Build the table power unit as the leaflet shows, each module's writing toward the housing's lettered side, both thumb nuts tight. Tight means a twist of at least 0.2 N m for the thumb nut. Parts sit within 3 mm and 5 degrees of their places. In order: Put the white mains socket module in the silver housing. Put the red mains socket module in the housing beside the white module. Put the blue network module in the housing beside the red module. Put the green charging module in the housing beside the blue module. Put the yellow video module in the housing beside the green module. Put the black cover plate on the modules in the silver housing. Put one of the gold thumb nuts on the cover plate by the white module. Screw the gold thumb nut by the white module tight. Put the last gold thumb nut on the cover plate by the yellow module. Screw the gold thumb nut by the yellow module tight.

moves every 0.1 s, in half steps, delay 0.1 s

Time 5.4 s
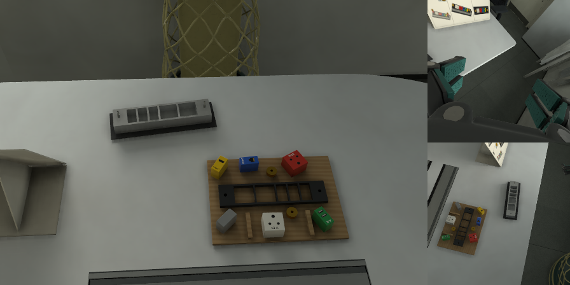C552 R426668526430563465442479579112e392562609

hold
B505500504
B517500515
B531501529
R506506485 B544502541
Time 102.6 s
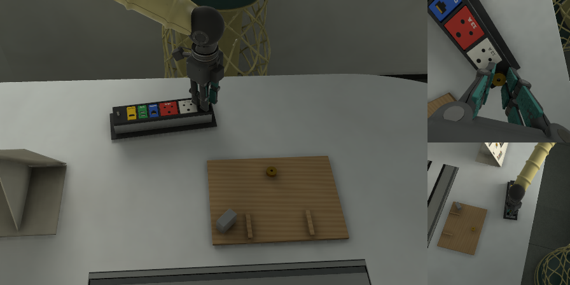C552 R499724461500600500578500563022e393625498

R501500502500600500500
R501500502500602500500
R501500502500602500500
R500500500500606500500
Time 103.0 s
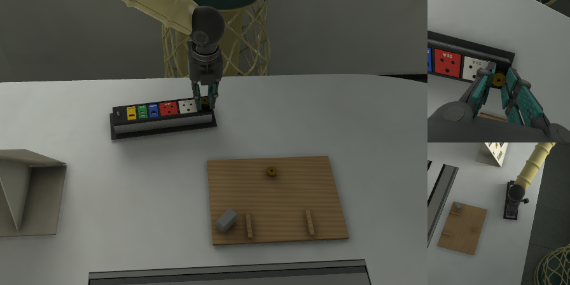C552 R499724461500600500600500503022e395621499

R500500500500606500500
R500500500499606498500
R500500500499608498500
R500500500499608498500
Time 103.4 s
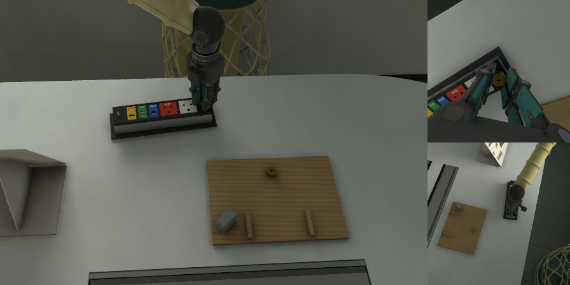C552 R499724461500600500572500431022e397616500

R500500500500608500500
R500500500500606500500
R501500502499608498500
R500498500500608500500
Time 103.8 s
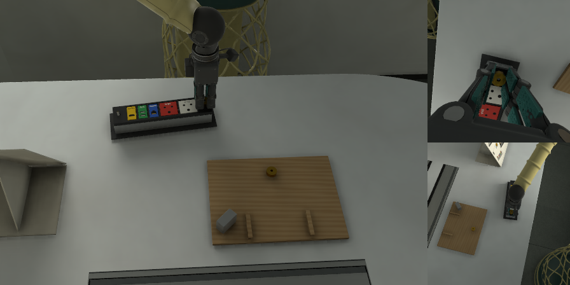C552 R499724461500600500490500400022e402608501

R500498500500606500500
R500498500500608500500
R501498502500608500500
R500498500500608500500
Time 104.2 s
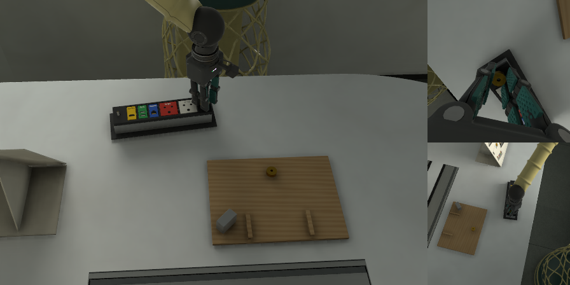C552 R499724461500600500422500437022e408601503

R500498500500610500500
R501498502500612500500
R501498502500612500500
R501498502498612501500
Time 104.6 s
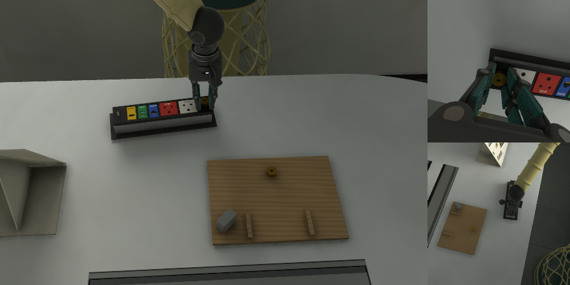C552 R499724461500600500400500505022e414594505

R501498502498612501500e569442520
R501498502500612500500
R500498500500614500500
R500498500500612500500e587446524
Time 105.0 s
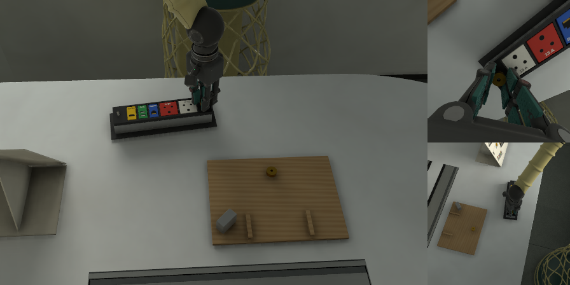C552 R499724461501600500445500584022e431580510

R500498500501602502500
R501498502500588503500
R500498500500554503500
hold
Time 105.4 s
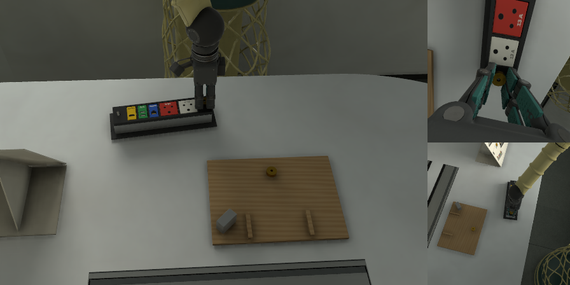C552 R499724461500600500502500600022e444573513

hold
R500498500500500500500
hold
R500498500500492500514
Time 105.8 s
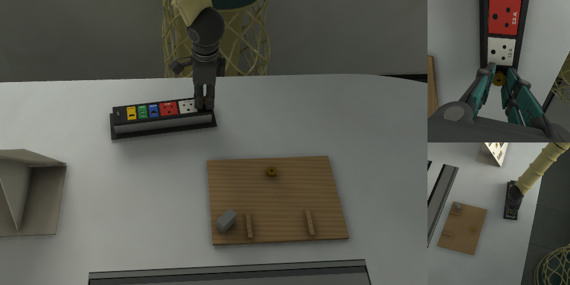C552 R499724461500600500506500600022e446572514

R500498500500476500510
R501498502500452500500
R501500502500428500500
R500500500500408500500
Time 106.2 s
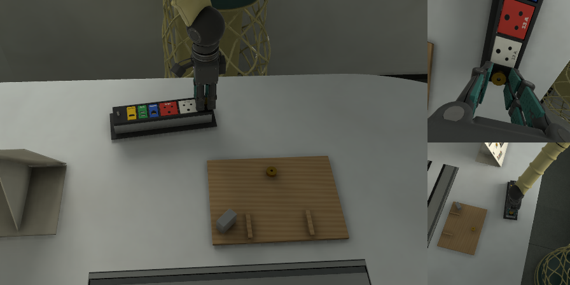C552 R499724461500600500480500598032e442574513

R500500500500396500500
R500500500500390500500
R501500502500388500500
R503500500500388500500
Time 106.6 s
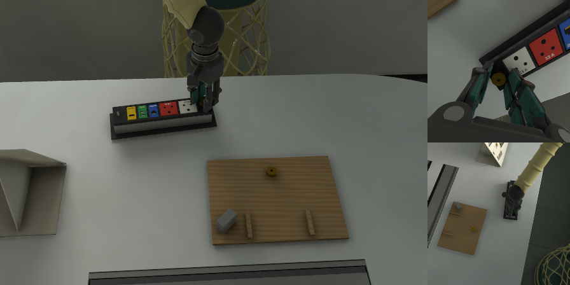C552 R499724461500600500417500556032e425584508

R501500502500388500500
R500500500498388501500e455546487
R500500500498390501500
R503500500501390502500
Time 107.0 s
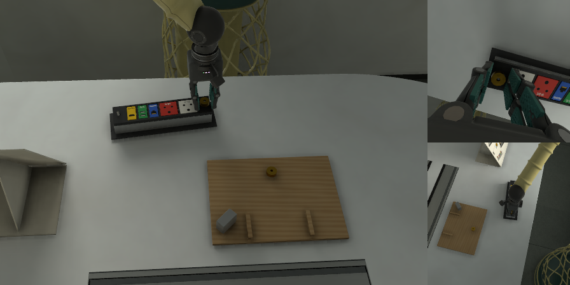C552 R499724461500600500406500466032e411597504

R501500502501390502500
R500500500500392500500
R501500502500394500500
R501500502500394500500
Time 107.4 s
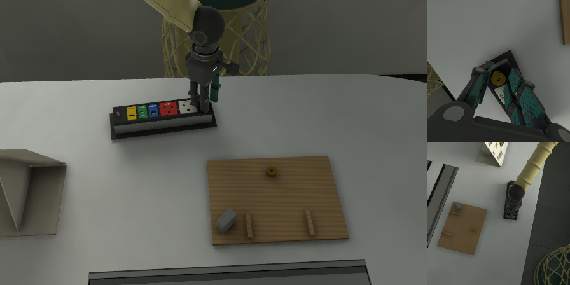C552 R499724461500600500459500409032e403606502

R501500502501394502500
R503500500501396502500
R503500500500402500500
R500500500500418500500
